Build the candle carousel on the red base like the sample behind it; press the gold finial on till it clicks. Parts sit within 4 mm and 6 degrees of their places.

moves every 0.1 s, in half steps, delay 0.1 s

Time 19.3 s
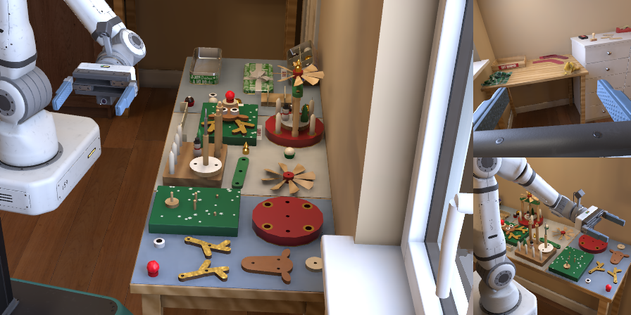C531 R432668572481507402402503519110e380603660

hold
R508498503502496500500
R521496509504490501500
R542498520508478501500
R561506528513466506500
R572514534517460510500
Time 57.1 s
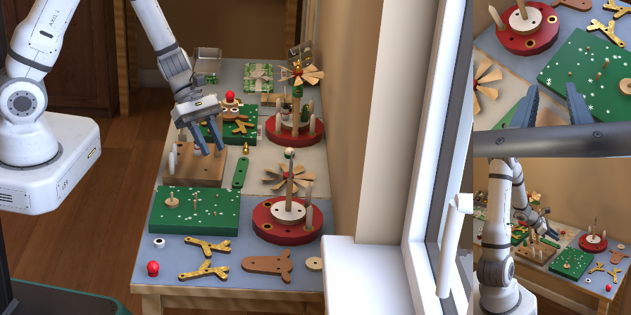C531 R488737655542569441419500442033e424615675

R454494603
R465496608
R473498611502502500500
R478502614
R483512613
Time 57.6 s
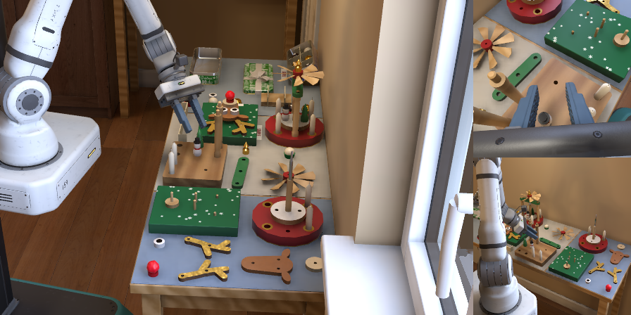C531 R478736681541569441418500443033e417614688

R485526607
R493542582
R499550554
R505548523
R505536507
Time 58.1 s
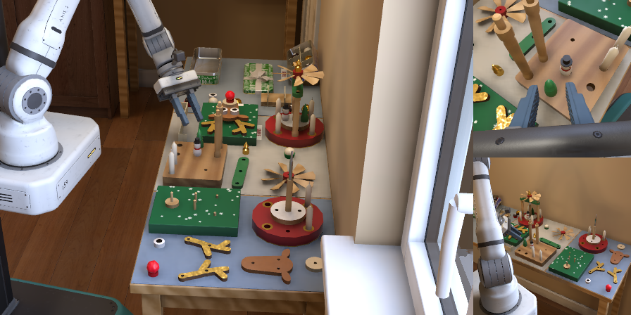C531 R476745702541569440418500443033e421623705

R504522499
R502512498500502500500
hold
hold
hold
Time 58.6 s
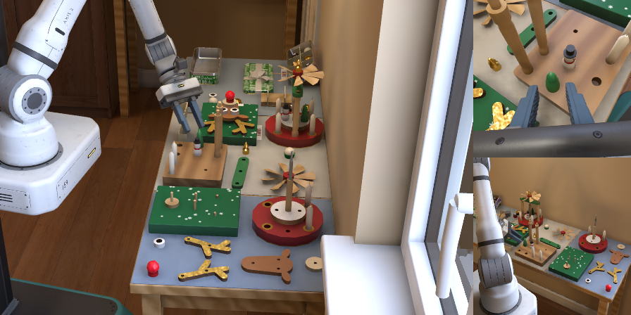C531 R477749701540569440417500444033e423626706

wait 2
R505512491
R513524482502498500500
R517532476
R515530478
R510524483
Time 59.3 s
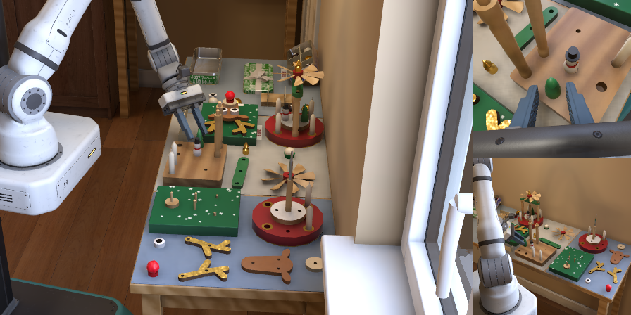C531 R480754697540570441417500444033e427628706

R508518489
R505510493
hold
hold
hold
R500500500500500500481
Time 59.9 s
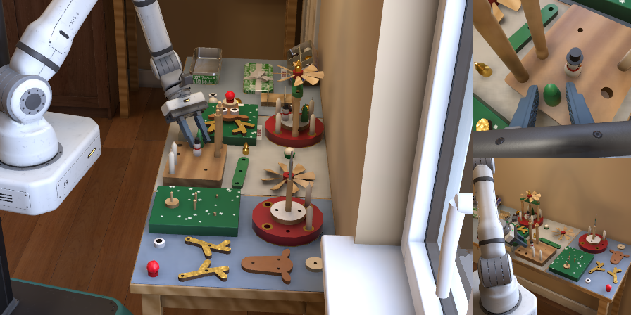C531 R481757696541570441418500443033e430630707

hold
hold
hold
hold
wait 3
R500486500
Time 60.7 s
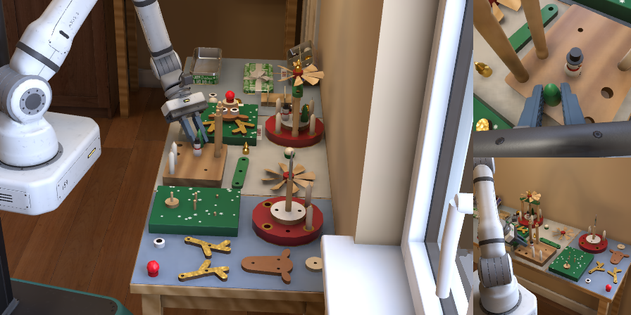C531 R481757696541570441418500443020e430630707

R500470500
R500436500
R498410500
R498388500
R501384496
